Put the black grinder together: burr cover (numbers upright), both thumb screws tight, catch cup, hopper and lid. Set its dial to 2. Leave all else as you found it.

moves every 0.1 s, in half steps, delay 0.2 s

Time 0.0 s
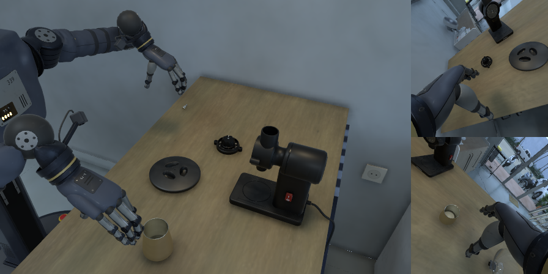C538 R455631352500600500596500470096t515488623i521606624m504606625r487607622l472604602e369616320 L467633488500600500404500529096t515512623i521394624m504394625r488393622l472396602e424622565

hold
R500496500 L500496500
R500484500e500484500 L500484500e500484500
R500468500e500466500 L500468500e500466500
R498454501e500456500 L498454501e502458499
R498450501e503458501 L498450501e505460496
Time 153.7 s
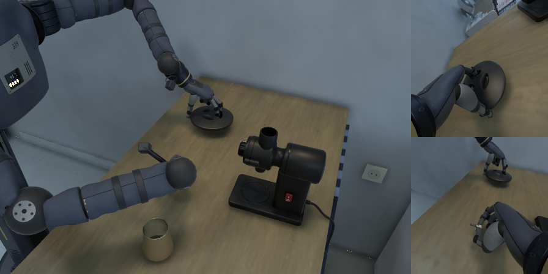C538 R472666418456588518537500593001t518535606i519556608m507545563r490543556l478542551e413630359 L500665497508600499401508507089t515508624i524405625m506403626r490458556l478458551e435582561

R514482500486474478500t501504498i501496498
R516486499486474478500i500496498
R516486499486474478500
R514488500486474478500
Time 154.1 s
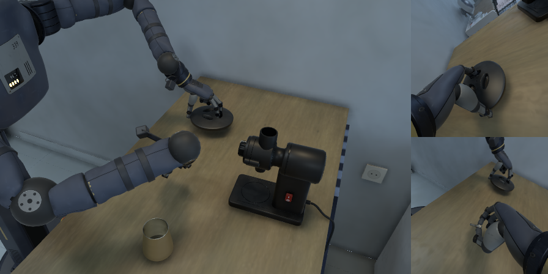C538 R476659418468595503521504598001t518535606i519556608m507545563r490543556l478542551e418624359 L500665497508600499401508507089t515508624i524405625m506403626r490458556l478458551e435582561

R512488500486474476500
R514488500486474476500
R514488500486474478500
R514488500486474478500
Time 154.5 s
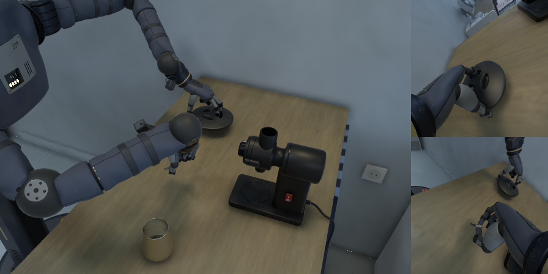C538 R480657417486598488503513599000t519535606i519556608m507545563r490543556l478542551e422620361 L500665497508600499401508507089t515508624i524405625m506403626r490458556l478458551e435582561

R512490500486474476500
R514490498486476476500
R513490496486476478500
R514490498486474478500
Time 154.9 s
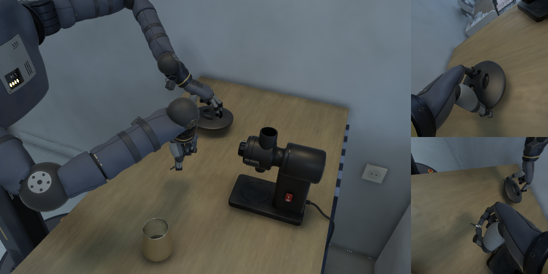C538 R483654416506597476487524596000t519535606i519556608m507545563r490543556l478542551e424616361 L500665497508600499401508507089t515508624i524405625m506403626r490458556l478458551e435582561

R512490498486474478500
R512490498488474478500
R514490498488474478500
R513490496486474478500
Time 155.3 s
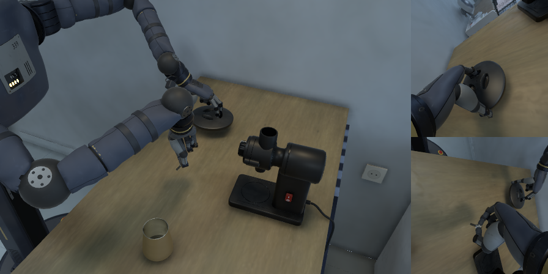C538 R487652416527591469474537589000t519535606i519556608m507545563r490543556l478542551e425613361 L500665497508600499401508507089t515508624i524405625m506403626r490458556l478458551e435582561

R513492496486474476500
R513492496486474476500 Lt500480503i500512501m498509500
R513492496486474478500
R513492496486474478500
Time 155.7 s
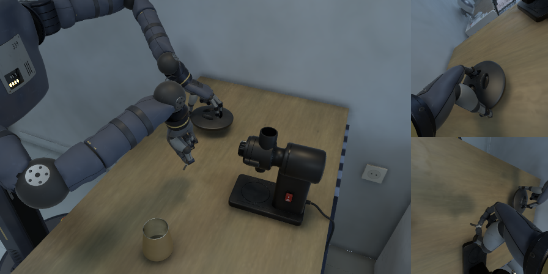C538 R491650415549581468465551578000t519535606i519556608m507545563r490543556l478542551e425611359 L500665497508600499401508507089t515508624i524405625m506403626r490458556l478458551e435582561

R513492496486476478500
R513490496486476478500
R513492494486474478500
R513492494486474476500
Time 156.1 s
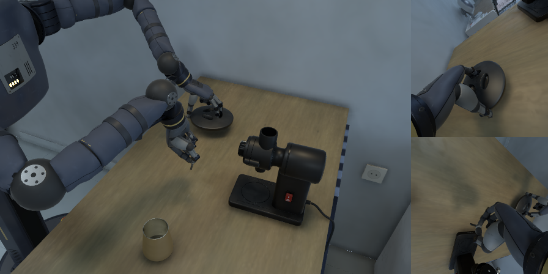C538 R495648414567568471461565565000t519535606i519556608m507545563r490543556l478542551e424610357 L500665497508600499401508507088t515508624i524405625m506403626r490458556l478458551e435582561

R515492495488474476500
R515494493488474478500
R515494493486474478500
R515494493486474478500
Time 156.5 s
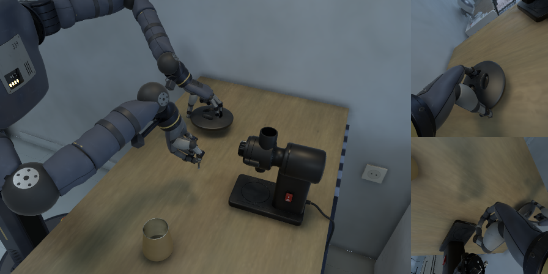C538 R499645413583553480463578550000t519535606i519556608m507545563r490543556l478542551e423609353 L500665497508600499401508507088t515508624i524405625m506403626r490458556l478458551e435582561

R515492493486474478500
R515492493486474478500
R517492493486474476500
R517492493486474476500
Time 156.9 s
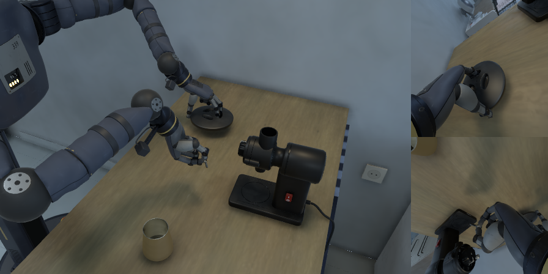C538 R503643412593536492468588534000t519535606i519556608m507545563r490543556l478542551e420608349 L500665497508600499401508507088t515508624i524405625m506403626r490458556l478458551e435582561

R515492493486474478500
R517492493486474478500
R517494491486474478500
R517494491488474478500
